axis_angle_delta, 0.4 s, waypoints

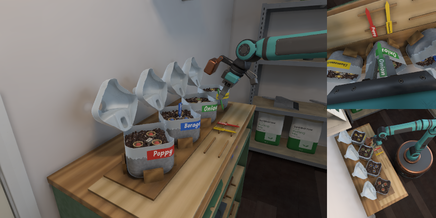R 628 34 162, 41 14 -90, -32 95 0, 22. Camera 124 787 436, 73 -59 -36, -64 -77 -2

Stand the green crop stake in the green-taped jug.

position: 3.0 1.0 5.8; rotation: 0.31 -0.95 0.00 10.1; gripper: 1.9
